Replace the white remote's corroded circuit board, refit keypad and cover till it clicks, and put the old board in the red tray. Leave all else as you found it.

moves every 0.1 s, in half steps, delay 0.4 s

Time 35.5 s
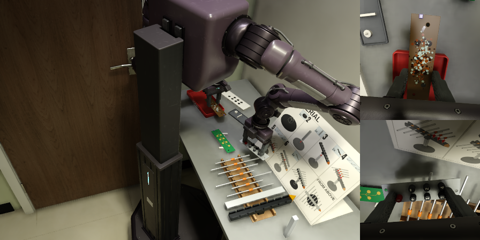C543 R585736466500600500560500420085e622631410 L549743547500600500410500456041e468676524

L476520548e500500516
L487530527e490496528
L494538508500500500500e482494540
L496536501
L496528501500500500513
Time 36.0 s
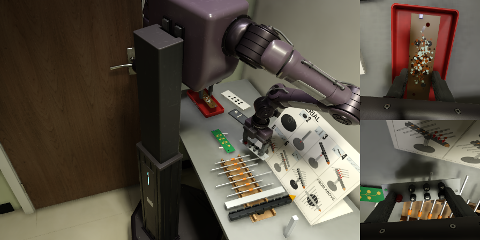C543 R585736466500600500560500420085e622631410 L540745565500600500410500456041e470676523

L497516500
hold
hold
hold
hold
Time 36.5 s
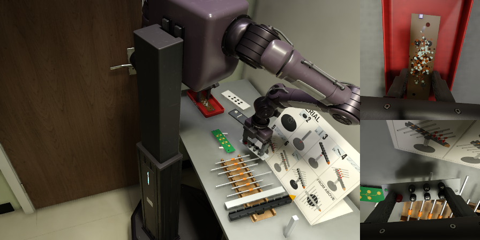C543 R585736466500600500560500420085e622631410 L539754567499600500410499456041e466675532

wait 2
L499482498
L500462497
L501450492
L501450477
L509464450
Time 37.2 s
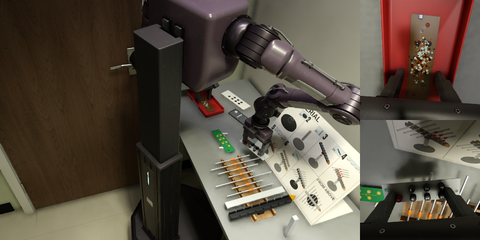C543 R585736466500600500560500420085e622631410 L539754567499600500410499456054e466675532

L518482423
L522494404
L524498397
L523500395
L523500395499502498500
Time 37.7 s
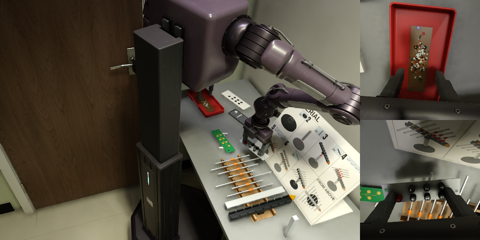C543 R585736466500600500560500420085e622631410 L541743562499600500410500456054e470676521

L525500395
L524500394
L523500395
L523500395
L521500402
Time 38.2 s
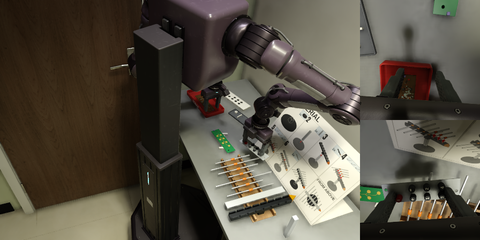C543 R585736466500600500560500420085e622631410 L547742534499600500410499457054e464674525

L520498413
L514498434
L508500458
L501500480
L499498496
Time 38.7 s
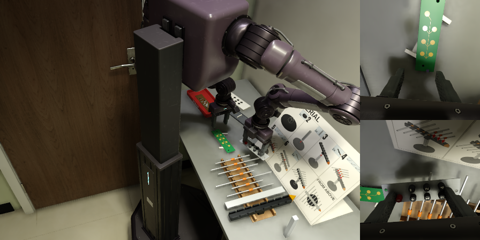C543 R585736466500600500560500420085e622631410 L554742505499600500410500457054e472676531

hold
hold
L497512500500502497503
L496526498
L496534501500502500500
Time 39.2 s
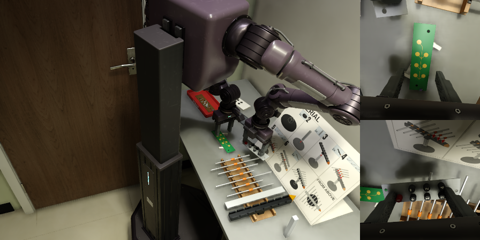C543 R585736466500600500560500420085e622631410 L557742495500600500410500457054e477677531

L496536501
L497532500
L497526500
L497514500
hold
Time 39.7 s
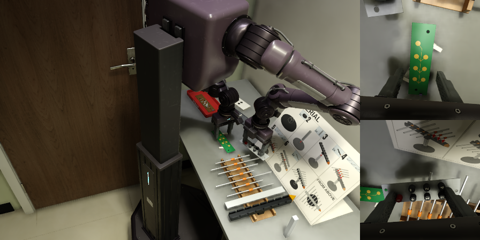C543 R585736466500600500560500420085e622631410 L557747495500600500409500458057e478677534

hold
L498498501500500500480
hold
hold
hold
hold
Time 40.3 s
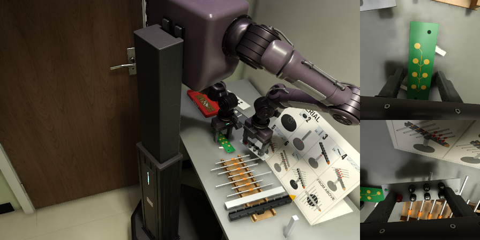C543 R585736466500600500560500420085e622631410 L557753495500600500409500458057e481677536

hold
L497500500
hold
hold
hold
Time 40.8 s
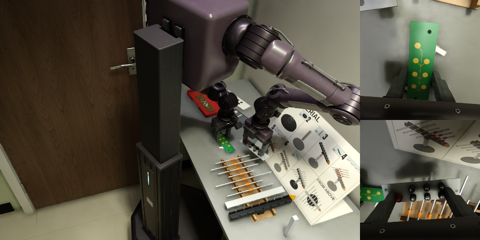C543 R585736466500600500560500420085e622631410 L557753495500600500409500458041e481677536

L497484500
L498468501500502500500
L501466504500512500500
L504472507500524500500
L509482511500544500500
L511492512500562500500
L512496516502570499500
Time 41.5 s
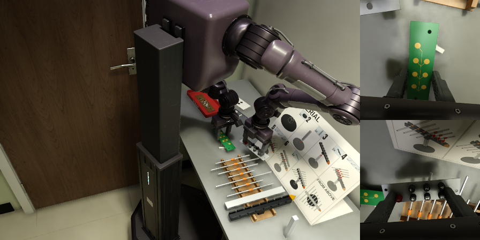C543 R585736466500600500560500420085e622631410 L557748495500600500408500460041e479677535

L513498518500572500500
L513500518500574500500
L514500517500574500500
L514498517500574500500
L514498517500574500500
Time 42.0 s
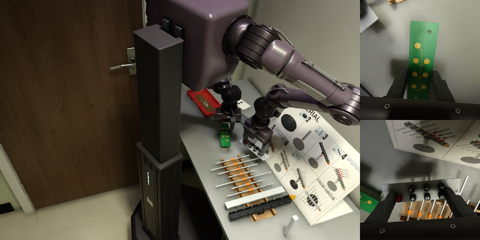C543 R585736466500600500560500420085e622631410 L560745499500600500401500511041e482677534

L513500518500574500500
L513500518500574500500
L513498518500574500500
L513498518500572500500
L513500518500572500500
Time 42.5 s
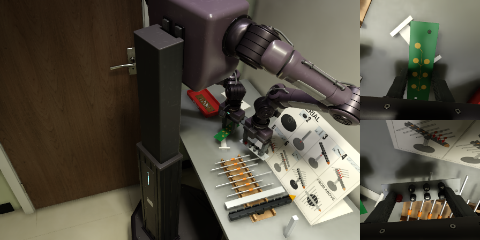C543 R585736466500600500560500420085e622631410 L565745503500600500432500574041e492677537

L513498518500574500500e535480533
L513498518500576500500e534480529
L514498517500574500500
L514500517500574500500
L513500518500574500500
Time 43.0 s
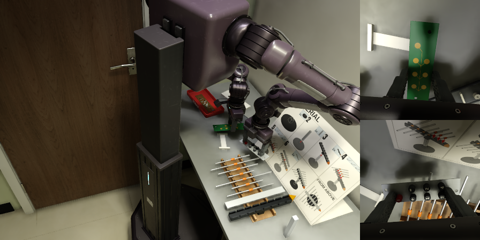C543 R585736466500600500560500420085e622631410 L569745508500600500496500600041e503672548

L512500516500570500500
L513500518500562500500
L524506527500540500500
L533510538499518498500
L530512535
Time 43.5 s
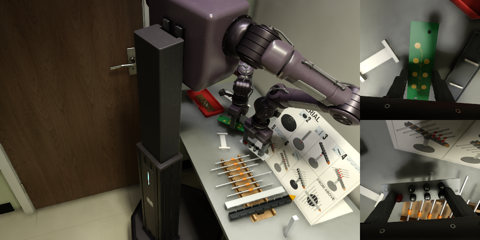C543 R585736466500600500560500420085e622631410 L573745513500600500563500578041e512666556

L521510527e509496498
L510504515
hold
hold
hold
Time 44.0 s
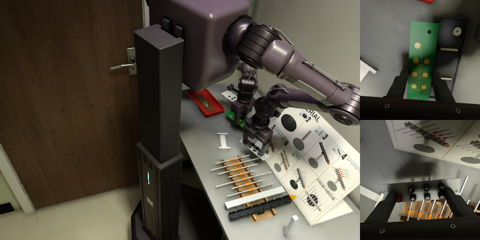C543 R585736466500600500560500420085e622631410 L581748521500600500580500559041e518661561

L511500509
L524500521501500502500
L532500528
L532502528
L519506518
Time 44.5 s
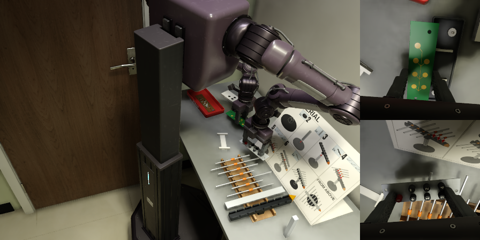C543 R585736466500600500560500420085e622631410 L582749522501600500580500560041e518661560

L507510508
L498514501
L497512500
L497506500
hold
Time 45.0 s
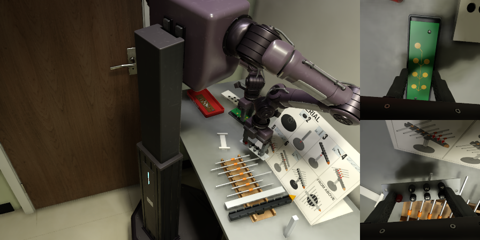C543 R585736466500600500560500420085e622631410 L589750528500600500580500560041e524658559

hold
L497500500500500500515
hold
hold
hold
hold
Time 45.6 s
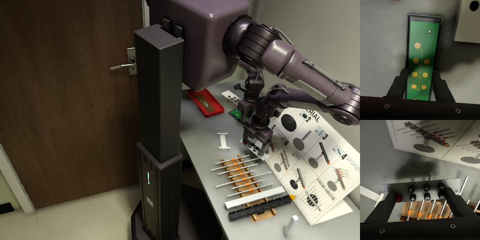C543 R585736466500600500560500420085e622631410 L590752528500600500580500560041e524659559

hold
R494498508 L496488501
R489498521 L496472501
R482498540498500501500 L499464511498498501516
R476498564500502503500 L498468528497496503500
R470498582500502503500e505536591 L495478552496494501500
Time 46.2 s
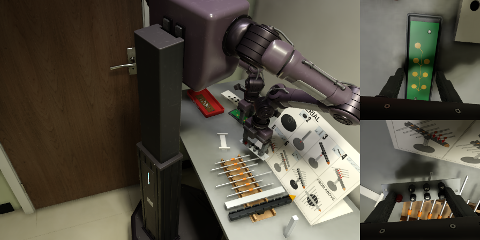C543 R585736466500600500560500420085e622631410 L590752528500600500580500560056e524659558

R470498593497502503500e502534605 L492488579493492501500
R475500599498502501500e492532603 L485494595491492502500
R481504599500502503500e487526594 L479498603493496501500
R488508598e481520588 L475500599499502498500
R498512598e479514585 L477500592506506498500
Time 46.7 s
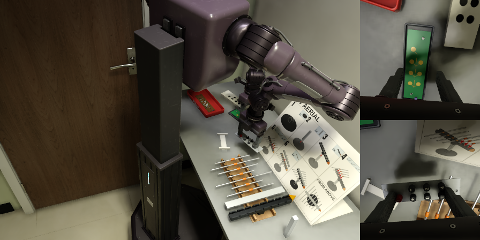C543 R580736479498600500559501419085e623638424 L589745534499600499579502562062e523657563

R511520594502498499500 L481502572509508498500
R522526592503498497500 L487504549509510498500
R530530583503498497500 L494500527507506499500
R537530569502498496500
R533524553502498496500
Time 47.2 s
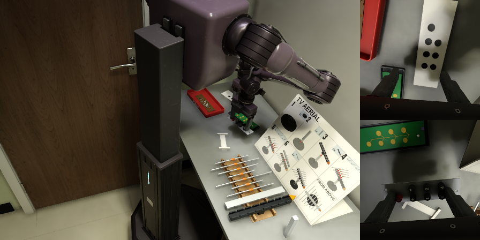C543 R576738507496600498558501418085e619644450 L585745561499600496578504563072e515652574

R525518534503498497500 L497500497
R516510518503498497500
L497498497
hold
hold
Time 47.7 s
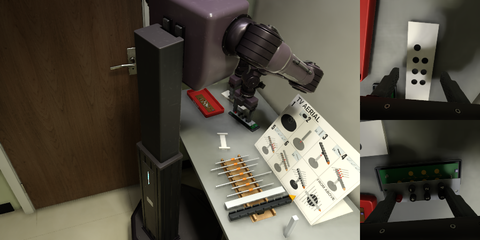C543 R584746528499600499559500420085e612646466 L583746569499600500580500559072e513651577

hold
hold
hold
R500500497 L500498497
R502500496 L502498496
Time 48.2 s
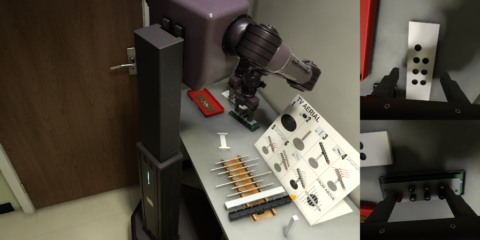C543 R586747531500600500560500420085e611646468 L583746569499600500580500559072e513651577

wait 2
R499498498
hold
R499506498 L497508500
R500512497500502500500e495498510 L496518501
R499514496 L496526501
R499512498 L496528501500500497500
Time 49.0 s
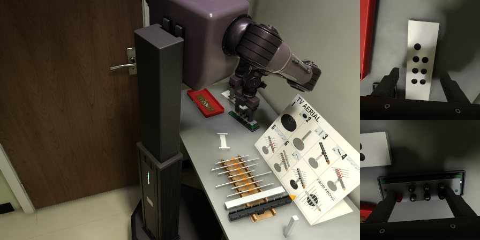C543 R586747531500600500560500420085e611646467 L583746569499600500580500559072e514651576

R497508497 L497526500
L497520500
L497510497
hold
hold
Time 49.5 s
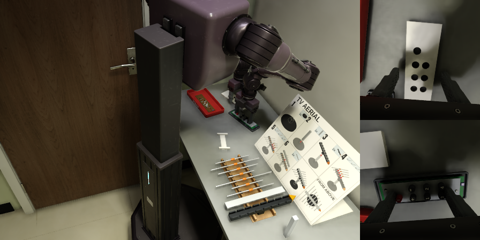C543 R587751531500600500559500420085e610646468 L583752569500600500580500559072e514652575

L499498498500500500471
hold
hold
hold
hold
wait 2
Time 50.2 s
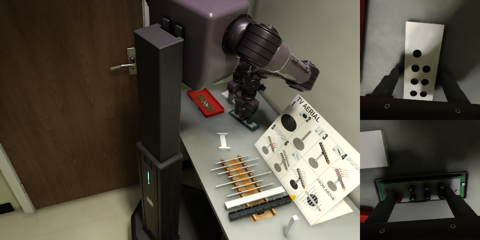C543 R586751530500600500559500420085e610647468 L582754569500600500580500559072e514653574

hold
R500498497500500500517
hold
hold
R499500498
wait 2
R499490498
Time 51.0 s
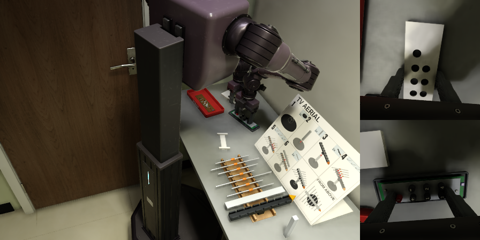C543 R587751530500600500559500420085e610647468 L583754569500600500580500559053e514653574

R499474498
R500456497 L499490498
R499444496 L499478498
R495446483 L502468493e500498503
R485454462 L504462483e503500500
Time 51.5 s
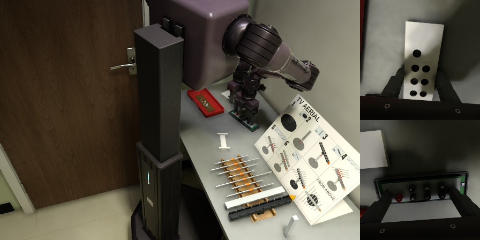C543 R586750530500600500559500420102e610646468 L583754569500600500580500559053e514653574

R479468439 L511468464
R472486416 L522484443
R467498401e518502439 L530496425
R464500398e515500439 L534498414
R464500398e511500437 L533498416
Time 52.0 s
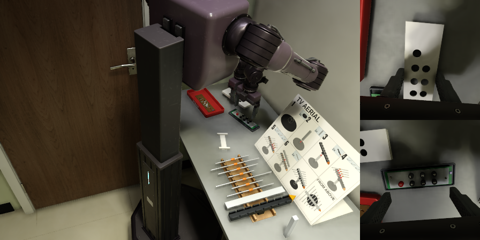C543 R585737527500600500560500420102e616643464 L583748568500600500580500559053e513652575

R463500400 L527498428
R462500405 L521498445
R467498414 L514498461
R473498430 L507498478
R481500451 L501498492
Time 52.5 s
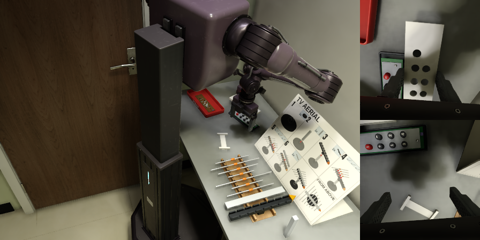C543 R577736501500600500559500420102e621643446 L591746549500600500580500559053e522654567

R488500474
R495500491
R496500498
hold
hold
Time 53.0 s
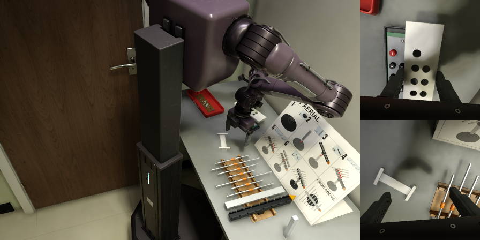C543 R569735480500600500560501420102e621643430 L595746539500600500580500559053e527655562

hold
hold
R497498503 L496500501
hold
hold
R497500500
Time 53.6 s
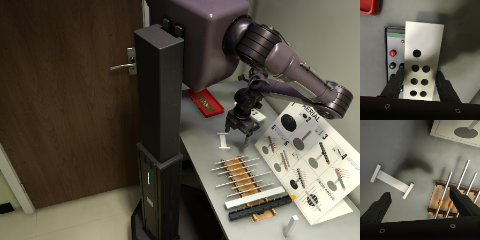C543 R569736479500600500560500420102e621643429 L595746539500600500580500559053e526655562

hold
L496498498
L487498488
L476498476500502500500
L468498467
L466500464
L473506473498500501500
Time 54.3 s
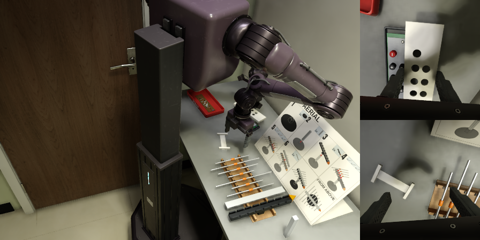C543 R569736479500600500560500420102e621643429 L595746539500600500580500559053e526655562

L487514488
L496520495
L497520500
L497518500
L497516500
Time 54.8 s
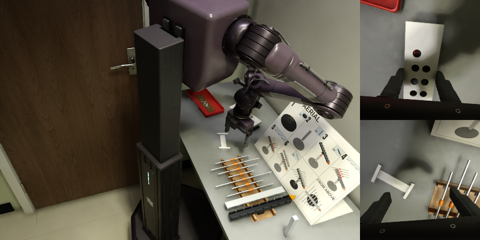C543 R568736479500600500560500420102e621643429 L588747531500600500581500559053e522658562

L497516500
L496522501
hold
hold
hold
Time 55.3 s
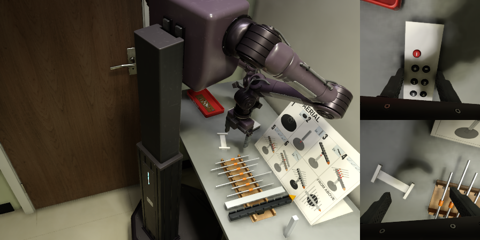C543 R568736479500600500560500420102e621643430 L588752531500600500581500559053e522659561

hold
L496510501
L496498501e495504497
L497486500
L497478500
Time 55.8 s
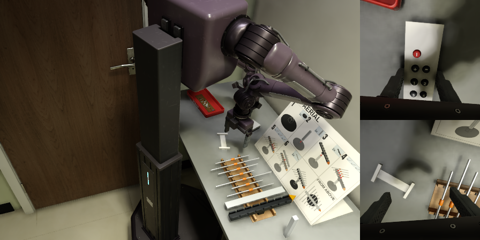C543 R568736479500600500560500420102e621643430 L588752531500600500581500559053e523659560

L496480498
hold
hold
hold
hold
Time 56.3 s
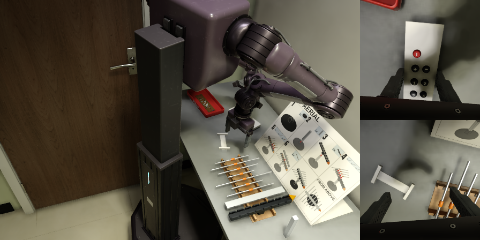C543 R569736480499600500559500420102e621643429 L588750531500600499581501559053e522659561

hold
hold
L497504500
L497510500502500499500
L496512498502498499500
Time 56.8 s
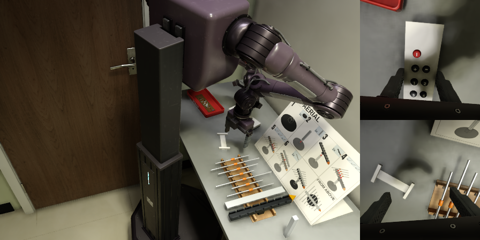C543 R569736479500600500560500420102e621643429 L588749531500600500581501559053e522659561

L497512500500498500519
L497508500500500500500
hold
hold
L497498500
